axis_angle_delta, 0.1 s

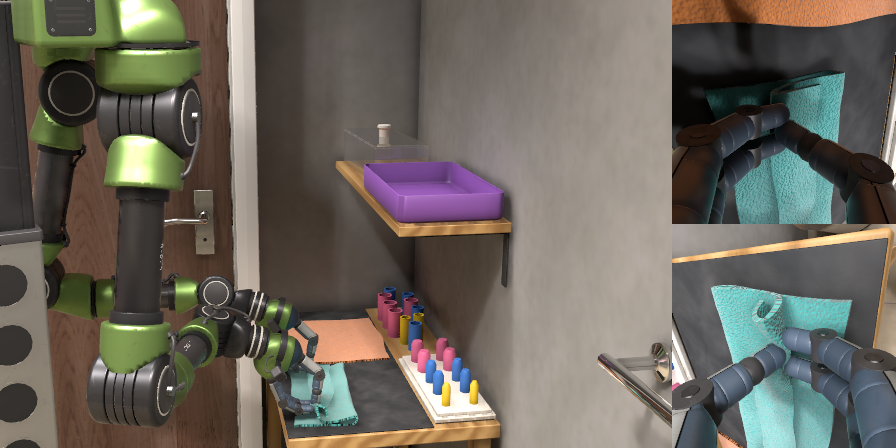R 392 -106 775, 51 -18 -84, -79 28 -54, 0, tips 0 -7 142, 12 7 144, -12 7 144. L 469 58 777, 51 -19 -84, 70 -48 53, 0, tips 0 3 141, 12 -5 145, -12 -4 145. Base. Camera -291 -1408 1480, 48 85 -24, 87 -49 0

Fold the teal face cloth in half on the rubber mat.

right position: 0.1 0.1 0.2; rotation: 0.36 0.93 0.00 3.6; gripper: 0.8; thumb: 0.0 -0.8 0.3; index: 0.0 0.7 0.2; middle: 0.0 0.7 0.2
left position: 0.0 -0.1 0.3; rotation: 0.37 0.93 0.00 4.1; gripper: 1.2; thumb: 0.0 1.4 0.4; index: 0.0 -1.0 0.2; middle: 0.0 -1.1 0.2
base: 0.0 0.0 0.0
